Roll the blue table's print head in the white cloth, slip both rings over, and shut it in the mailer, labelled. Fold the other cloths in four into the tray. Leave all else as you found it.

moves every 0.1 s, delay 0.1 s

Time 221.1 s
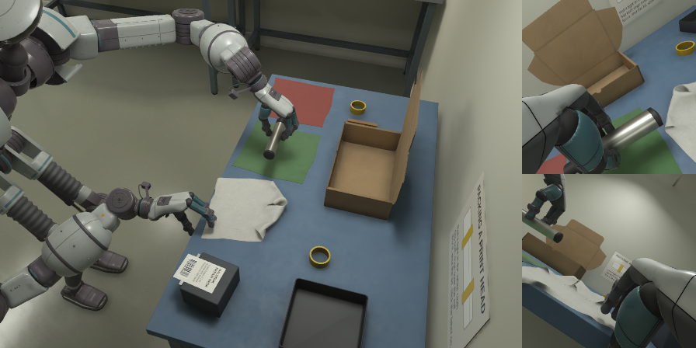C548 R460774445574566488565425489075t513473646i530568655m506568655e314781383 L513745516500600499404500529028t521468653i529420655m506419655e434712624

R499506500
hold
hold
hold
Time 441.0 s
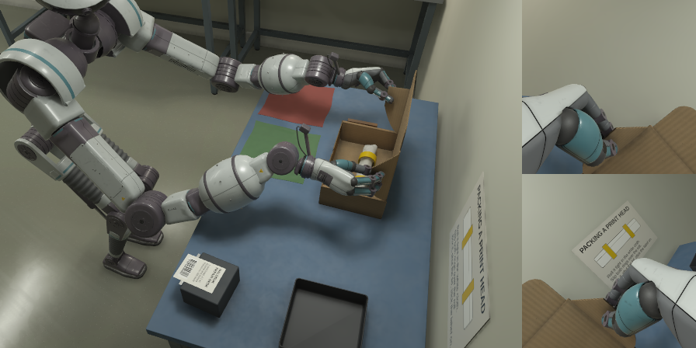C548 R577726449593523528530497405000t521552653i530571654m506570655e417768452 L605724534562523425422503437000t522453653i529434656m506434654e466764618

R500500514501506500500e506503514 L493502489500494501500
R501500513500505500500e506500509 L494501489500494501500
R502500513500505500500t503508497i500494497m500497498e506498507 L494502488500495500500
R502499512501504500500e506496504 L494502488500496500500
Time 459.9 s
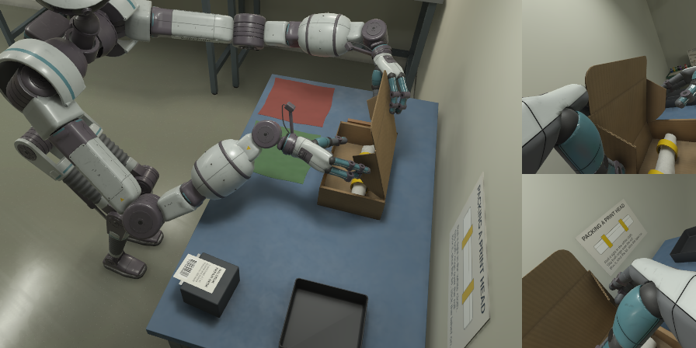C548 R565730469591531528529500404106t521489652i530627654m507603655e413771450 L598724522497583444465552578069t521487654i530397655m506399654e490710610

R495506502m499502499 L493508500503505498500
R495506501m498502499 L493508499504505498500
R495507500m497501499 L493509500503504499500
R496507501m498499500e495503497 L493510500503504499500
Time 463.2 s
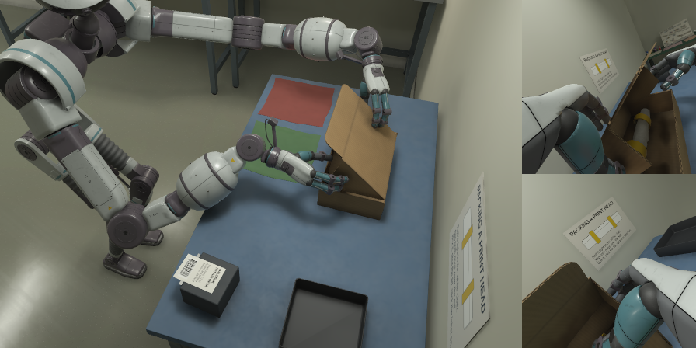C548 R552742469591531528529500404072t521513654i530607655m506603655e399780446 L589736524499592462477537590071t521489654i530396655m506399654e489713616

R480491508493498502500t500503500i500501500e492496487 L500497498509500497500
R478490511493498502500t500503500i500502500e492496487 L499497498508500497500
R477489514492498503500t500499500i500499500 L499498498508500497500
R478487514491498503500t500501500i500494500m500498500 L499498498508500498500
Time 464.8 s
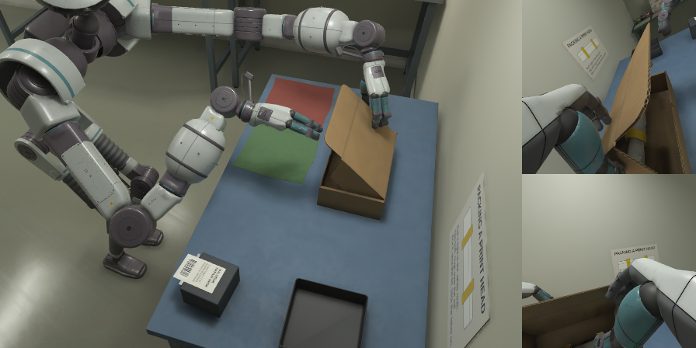C548 R534720493578562512549453426062t521517653i530599655m506599655e412759434 L589734523506599486479515597070t521488654i529396655m506399654e490704613

R501484519486496505500
R506485520486496505500 L500500500502500499500
R510490521486496505500
R514492521486496505500e522477507
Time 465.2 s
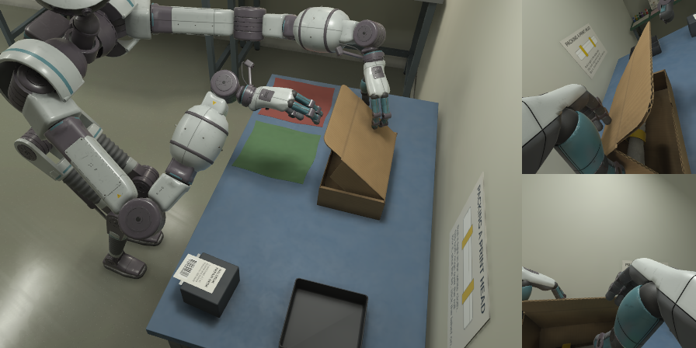C548 R535714500573568504556443439062t521517653i530599655m506599655e420751436 L589734523507599488479513597070t521488654i529396655m506399654e490703613

R517494520486496505500e522476507 L500501500
R518494520486496504500e522476509
R518496521486496504500e521478511
R518495521486496504500
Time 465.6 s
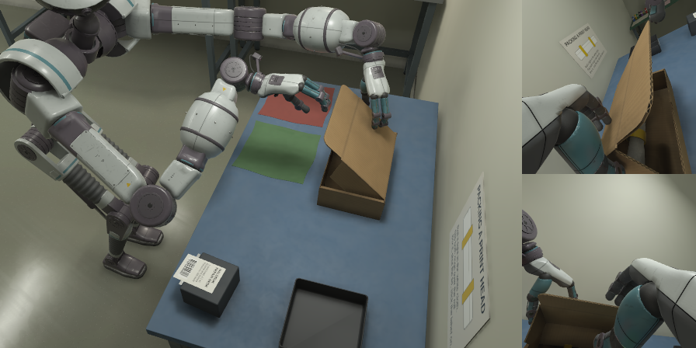C548 R542712508569572494562436455062t521517653i530599655m506599655e429742440 L589734523507599488479513597070t521488654i530396655m506399654e490704613

R518496520487496505500
R518498518488497504500
R518500514490497503500
R517504510492498502500
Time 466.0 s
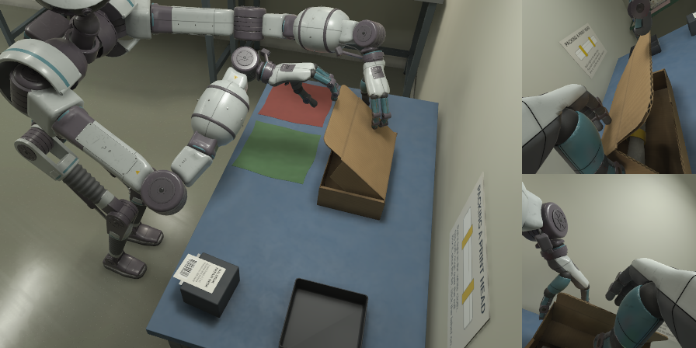C548 R549711515565574483568433470062t521517653i530599655m506599655e436735445 L589734523507599488479513597070t521488654i530396655m506399654e490704613

R516506506495498502500e506492505
R514506504497499501500e505494504
R510504502498499500500
R506504502498499500500
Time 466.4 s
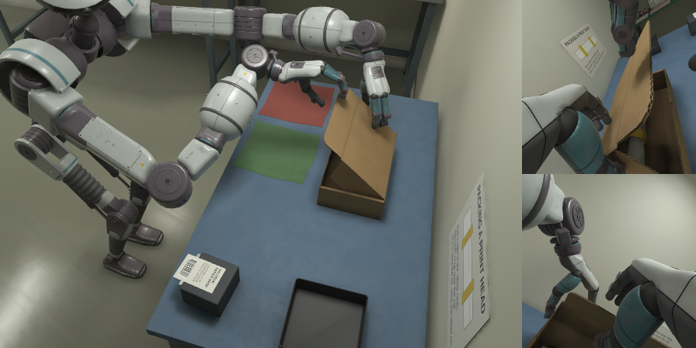C548 R555713518564574479570433476062t521517653i530599655m506599655e438732447 L589734523507599488479513597070t521488654i530396655m506399654e490704613

hold
R501501500500500500500
hold
R500500500
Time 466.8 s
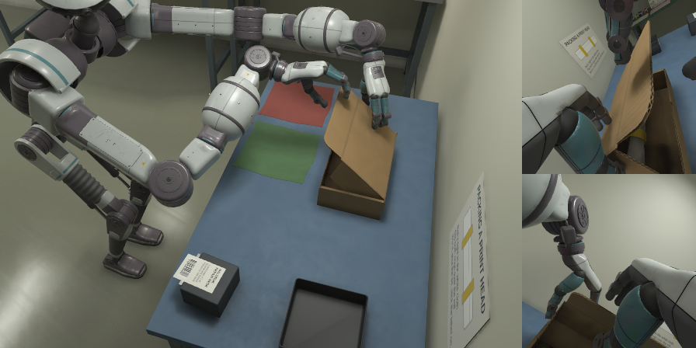C548 R556713518564574479570433477062t521517653i530599655m506599655e438732448 L589734523507599488479513597070t521488654i530396655m506399654e490704613

hold
R499501500
R498502500
R497504501
R496505501
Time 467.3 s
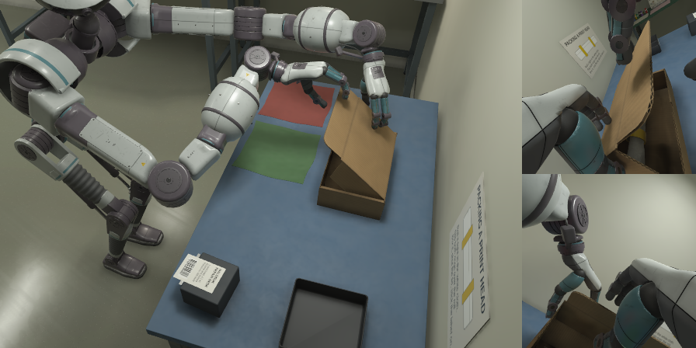C548 R555714518564574479570433477062t521517653i530599655m506599655e438733448 L589734523507599488479513597070t521488654i530396655m506399654e490704613

R496507502
R495507502
R495507502
R495508501
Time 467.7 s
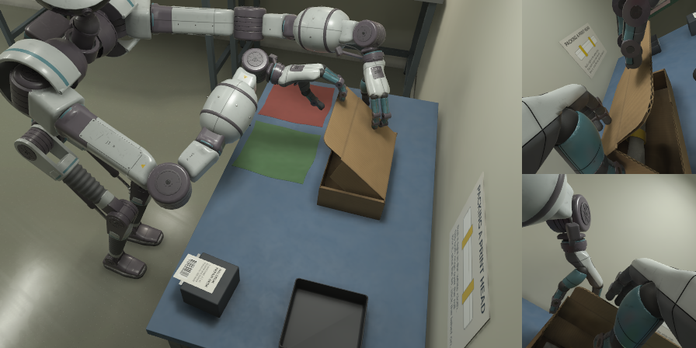C548 R553717519564574479570433477062t521517653i530599655m506599655e437735447 L589734523507599488479513597070t521488654i530396655m506399654e490704613

R495509501
R496509502500500499500
R496509502e496503497
R496509502499500498500
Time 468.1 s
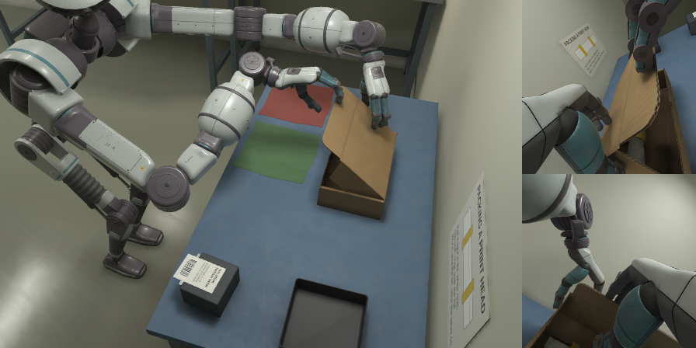C548 R551720519565573479570432477063t521517653i530600655m506600655e436737447 L589734523507599488479513597069t521488654i530398655m506399654e490704613

R496508501 Lt500501500i500498500m500497500
R497510501499500499500m499499500 Lt500502500i500497500m500496500
R498510501500500499500 Li500497500
R498511501500500498500
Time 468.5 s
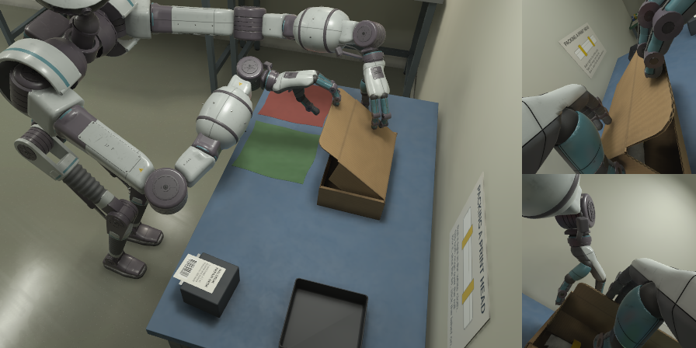C548 R550723520566572478568430478063t521517653i530600655m505600655e434739446 L589734523507599488479513597073t521489654i530395655m506395654e490703613

R498510500499500498500m500499499
R499510500499500498500
R499509500499500498500
R499510500500500498500
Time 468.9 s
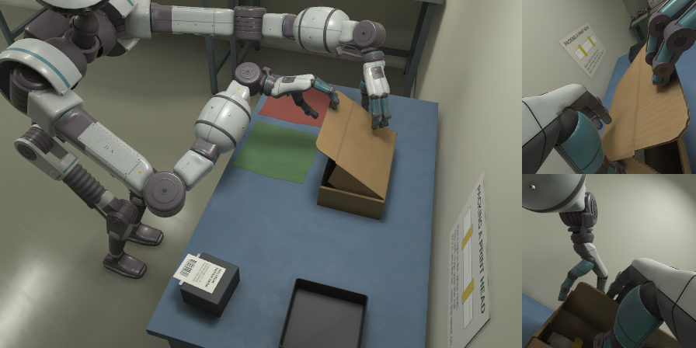C548 R549727520568569477566428478062t521516653i530600655m505599654e432742446 L589734523507599488479513597074t521490654i530395655m506395654e490703613

R500507500
R500506500500500499500i500499500
hold
Rm501500501
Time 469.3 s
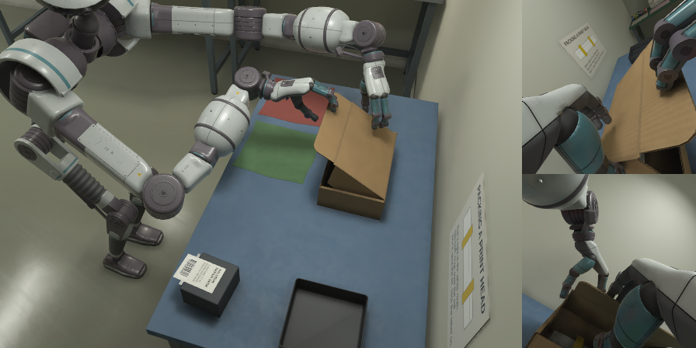C548 R549729520570568477564427479062t521516653i530599655m505599654e431744446 L589734523507599488479513597074t521490654i530395655m506395654e490703613

Ri500499499
hold
Rm500499500
Rt500503500m500496500 L501500500t501503500i500496500m500496500
R501499501499500499500t500507500i500500501m500499500 L503499502499499500500t501507500i500493500m500493500
R503498502499500497500t500510500e501498500 L506498504499498500500t500510500i500490500m500490500
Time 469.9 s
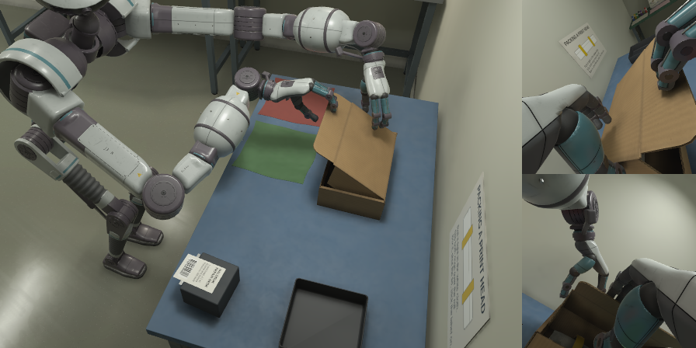C548 R549729520570568477564426479059t521519653i530599654m506598655e431744446 L590734523507599488479513597080t521492654i530391655m506391654e490703613

R504498504498500495500t500511500e501499500 L510497506498497499500t500511500i500489500m500489500
R505497504498500494500t500510500e501500501 L513497506497496498500t500509500i500491500m500491500
R505498504498500493500t500498500i500499500m500499500e501502502 L515500506497495498500
R505497503498500494500t500499499i500496499m500497499 L515503505497495498500
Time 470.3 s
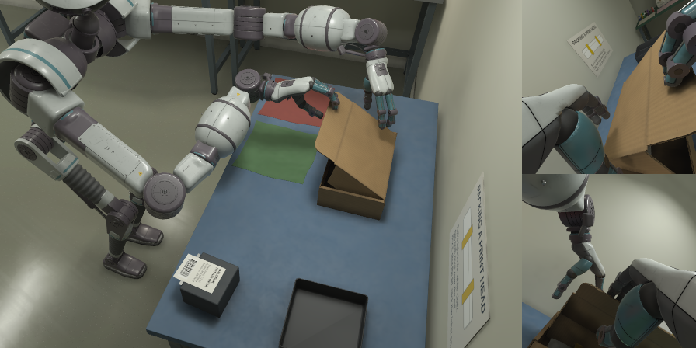C548 R551727521575561475558421481049t521530653i530599655m506599655e432744446 L594733526510598485474517595104t521504654i530379655m506380654e490703613

R504498503498500495500t500500499i500495499 L514508502497495498500
R504497502499500495500 L514511500497495498500e501503497
R503499502499500495500t500504500i500496500m500497500 L514513499497495499500
R503499502499500496500 L514513499497495498500
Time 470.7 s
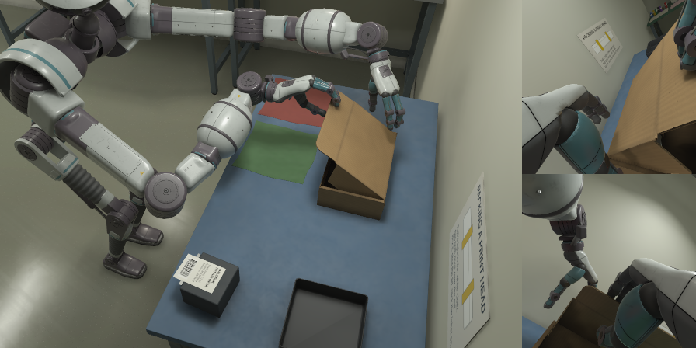C548 R553726522579555474552417482045t522530653i530595654m506596654e432744447 L600736526513598482468521592105t521505654i530379655m506379654e490704611

R503499502498499496500t500503500i500497500m500497500 L513514498497495498500
R504498502498499496500t500503499i500496500m500497500 L513515498498495498500
R504498502499500496500t500503499m500497500 L513514498497495498500
R503498502499500496500i500497500 L512514498497495498500
